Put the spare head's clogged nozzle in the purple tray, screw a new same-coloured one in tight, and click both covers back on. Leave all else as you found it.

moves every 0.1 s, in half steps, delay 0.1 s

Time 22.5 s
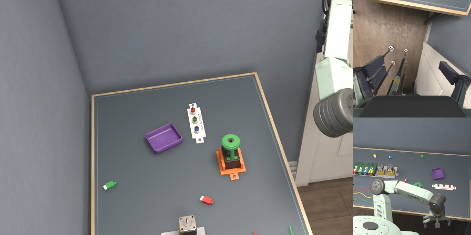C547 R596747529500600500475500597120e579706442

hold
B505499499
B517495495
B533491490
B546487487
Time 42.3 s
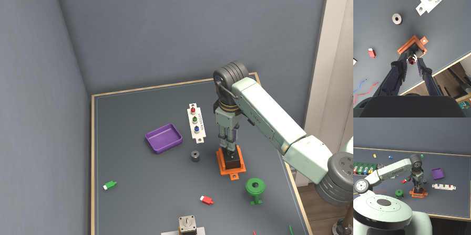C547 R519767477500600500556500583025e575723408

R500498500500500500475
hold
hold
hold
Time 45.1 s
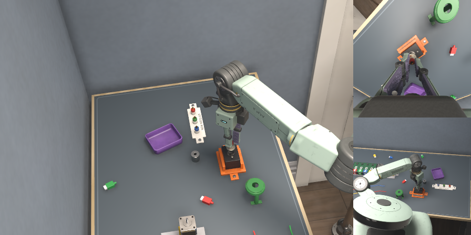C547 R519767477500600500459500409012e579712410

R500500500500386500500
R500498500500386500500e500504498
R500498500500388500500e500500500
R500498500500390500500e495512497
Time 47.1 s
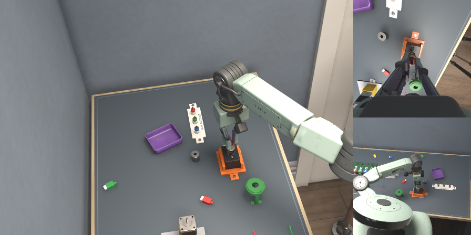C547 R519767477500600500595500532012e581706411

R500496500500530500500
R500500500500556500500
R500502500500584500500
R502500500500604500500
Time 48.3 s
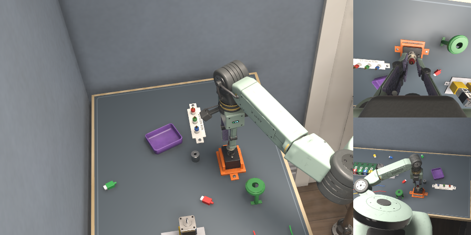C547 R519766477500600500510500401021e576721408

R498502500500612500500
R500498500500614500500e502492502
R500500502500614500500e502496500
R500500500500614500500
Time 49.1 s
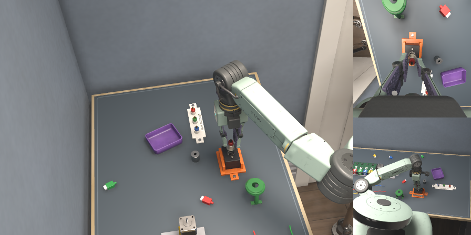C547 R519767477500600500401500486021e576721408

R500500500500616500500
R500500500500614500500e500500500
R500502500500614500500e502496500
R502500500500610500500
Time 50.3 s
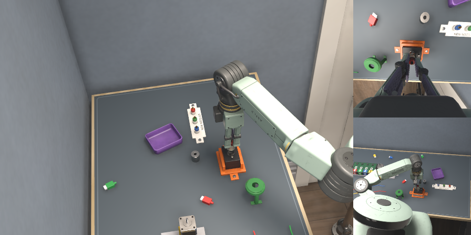C547 R519767477500600500479500598012e577719409

R500500498500392500500e516456507
R500500498500392500500e513464506
R500500498500394500500e504492501
R500500498500394500500
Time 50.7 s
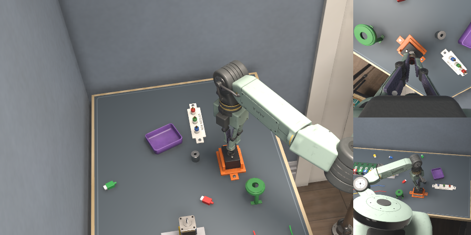C547 R519767477500600500419500559012e579712410

R500500498500392500500e498506498
R500500498500392500500
R500500498500392500500e500504498
R502500498500392500500e500504500
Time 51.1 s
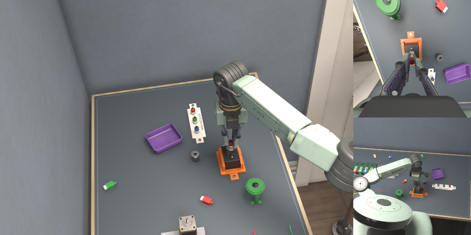C547 R519767477500600500401500486012e579712410

R502500498500390498500e500500500
R502500498500392498500e498502500
R502500500500394498500
R502500500500394500500e500506498
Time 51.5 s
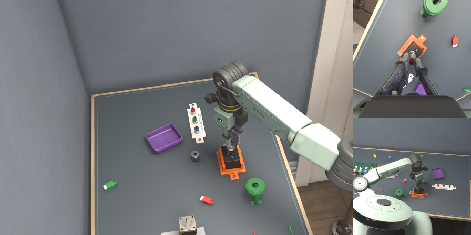C547 R519767477500600500439500421012e579712410

R502498500500390500500e500502500
R502498500500392498500e498506498
R502498500500394498500e500500500
R502498500500392500500e502496500
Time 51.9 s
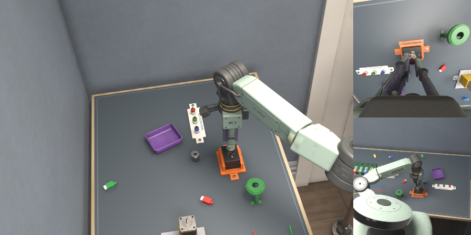C547 R519767477500600500511500401012e579712410

R502498500500392500500e500502498
R502498500500394500500
R502496500500392500500e498504500
R502496500500392500500
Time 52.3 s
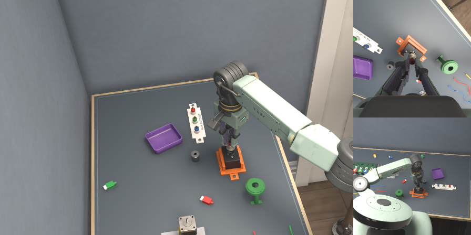C547 R519767477500600500577500436012e579711410

R500496500500390500500e505484505
R500496500500396500500e505486503
R500496500500408500500e498502500
R500496500500428500500
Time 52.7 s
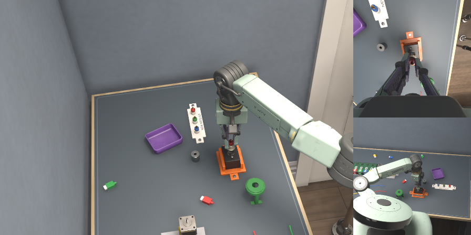C547 R519767477500600500600500497012e580709410

R500494500500460500500
hold
hold
hold
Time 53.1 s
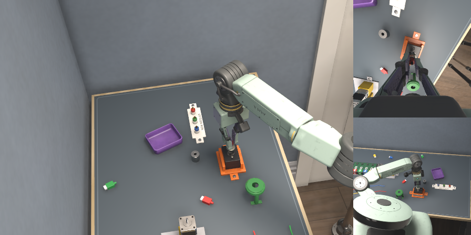C547 R519767477500600500592500539012e580709410

R500500500500500500500
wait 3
R500498500500502500510
R500496500500506500509
R500496500500528500500
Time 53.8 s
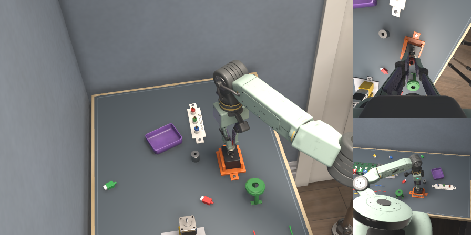C547 R519767477500600500592500539013e580709410

R500498500500554500500
R500500500500578500500
R502502500500596500500
R502502500500608500500e486542492
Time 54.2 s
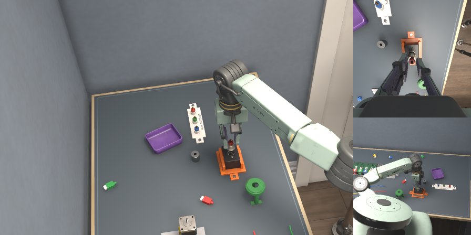C547 R519766477500600500600500497021e579712410

R500500498500608500500
R498500500500606500500
R498500500500608500500
R500502500500608500500e498504500
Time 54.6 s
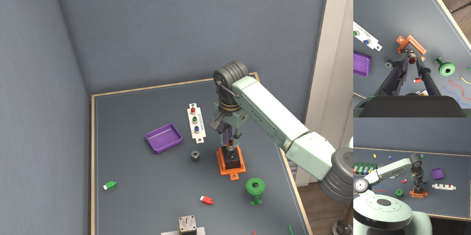C547 R519766477500600500570500428021e576720408

R500500500500608500500
R500500500500608500500e502496500
R500500500500610500500e502496500
R500502498500610500500
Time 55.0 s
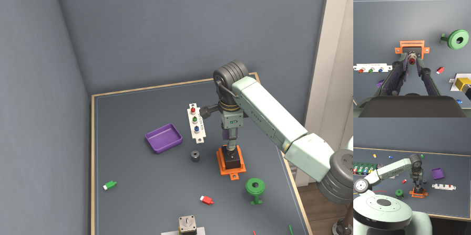C547 R519766477500600500499500400021e576721408

R500500500500606500500e502496500
R498500500500606500500e502496500
R500500500500610500500
R500500502500608500500e500500500
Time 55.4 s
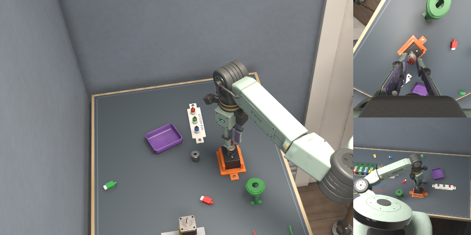C547 R519766477500600500430500429021e576720408

R500502500500606500500e502496500
R500500500500608500500e500500500
R500500500500608500500e502496500
R498500500500608500500
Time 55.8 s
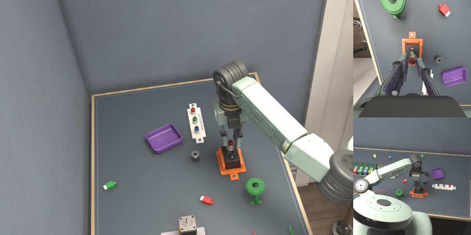C547 R519766477500600500400500497021e576721408

R500500500500608500500e502496500
R500500502500606500500e502494500
R502500500500608500500
R500500502500608500500e498504500
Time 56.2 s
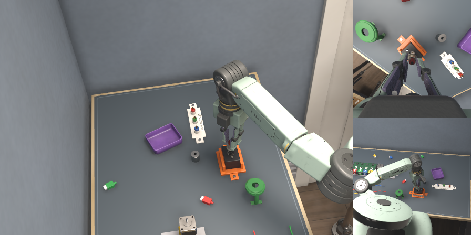C547 R519766477500600500426500568021e576721409

R500502500500604500500e502498500
R500500500500590500500
R500500500500572500479
R500502500500540500500
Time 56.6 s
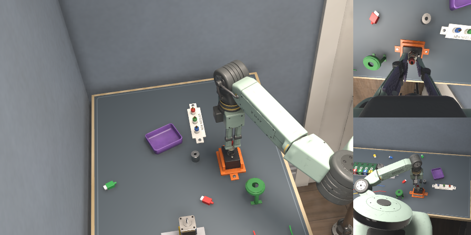C547 R519766477500600500486500599021e576722408

R500500500500510500500
R500498500500476500500
R500498500500446500500
R500498500500420500500
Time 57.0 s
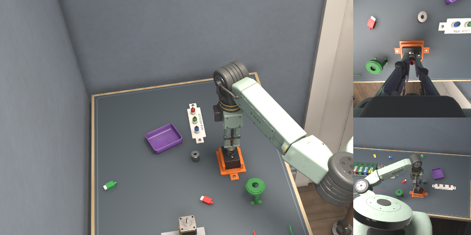C547 R519767477500600500491500600013e575723408

R500498500500404500500e513462504
R500498500500394500500
R500498500500390500500
R500498498500392500500
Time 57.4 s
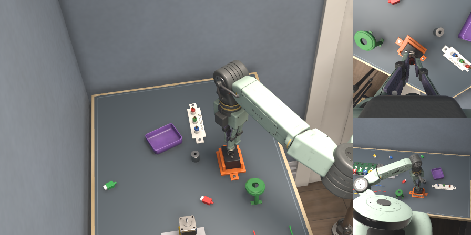C547 R519767477500600500433500574012e577716409

R500498498500390500500e507480503
R500498498500394500500e504494499
R500498500500392500500e502494502
R500498500500394500500e500502500
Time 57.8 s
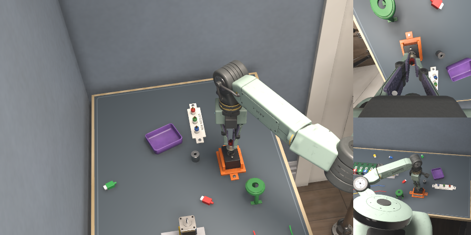C547 R519767477500600500400500506012e579712410

R500498500500392500500
R502498498500392500500e498506498
R502498500500392500500
R502498500500392500500e500504498
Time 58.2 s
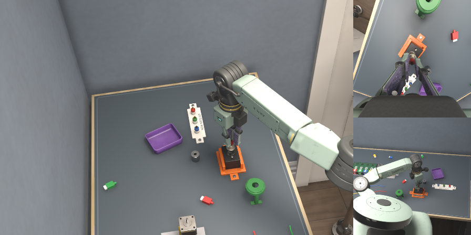C547 R519767477500600500424500435012e579711410

R502498500500390500500e502502498
R502498500500392500500e502498500
R502498500500392500500e500504498
R502498500500394500500
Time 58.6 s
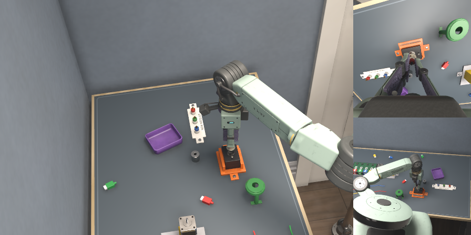C547 R519767477500600500500500400012e579711410

R502498500500390500500e500504498
R502496500500390500500e502498500
R500496500500392500500e498504500
R502496500500392500500e500500500
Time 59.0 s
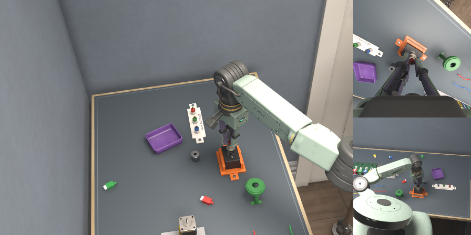C547 R519767477500600500562500422012e579712410

R500496500500392500500e502496500
R500496500500394500500e500500500
R500494500500396500500
R500494500500412500500e507480505
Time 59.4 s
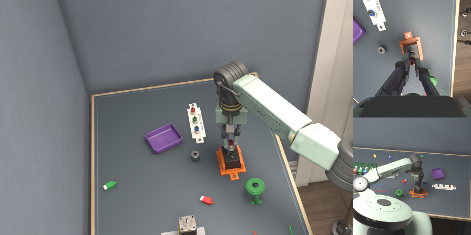C547 R519767477500600500600500496012e579711410

R500494500500428500500
R500494500500458500500
R500494500500484500500
hold
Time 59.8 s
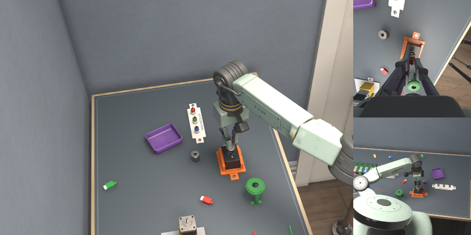C547 R519767477500600500593500538012e581708411

hold
R500500500
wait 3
R500496500500502500510
R500494500500506500509
R500494500500528500500
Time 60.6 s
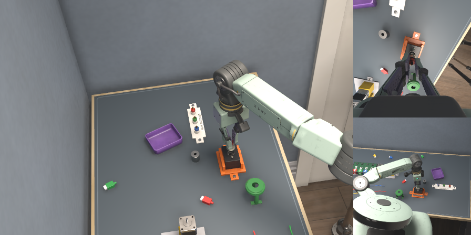C547 R519767477500600500592500538012e581708411

R502500500500554500500
R500502500500580500500
R500502500500596500500
R500500498500604500500e486540492
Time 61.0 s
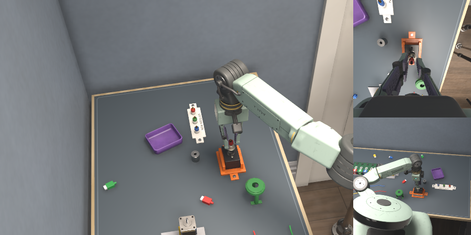C547 R519766477500600500599500513021e579711410

R500500498500608500500
R500500500500608500500
R500500500500608500500
R500502500500608500500e494518499
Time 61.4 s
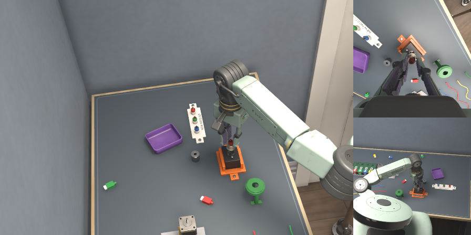C547 R519766477500600500576500435021e577719409

R500502500500608500500e498504500
R500500500500610500500
R500500500500606500500e502496500
R498502500500606500500
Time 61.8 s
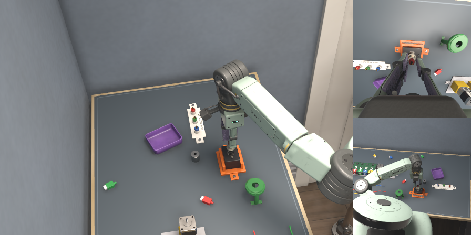C547 R519766477500600500518500402021e576722408

R500500500500608502500e500500500
R498500500500610500500e502494500
R500500498500608500500
R500500500500610500500e500500500
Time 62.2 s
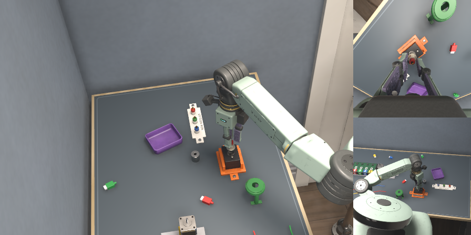C547 R519766477500600500445500416021e576721408

R500500502500610500500e502494500
R500500500500606500500
R500500500500608500500e502496500
R498502500500608500500e502496500
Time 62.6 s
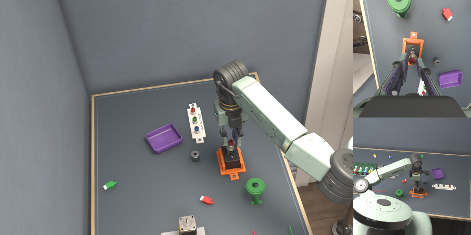C547 R519766477500600500401500487021e576721408

R500500500500608500500
R500500502500608500500e500500500
R500500500500608500500
R502500500500606500500e500502500
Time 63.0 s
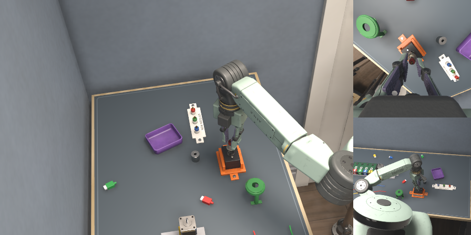C547 R519766477500600500415500552021e576721409

R500500500500604500500e504492499
R500502500500590500500
R500500500500570500479
R500500500500540500500
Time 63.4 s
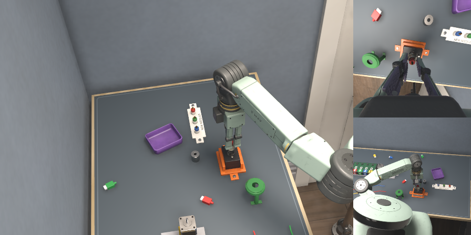C547 R519766477500600500480500598021e576721408

R500500500500508500500
R500500502500474500500
R500500500500446500500
R500500500500422500500
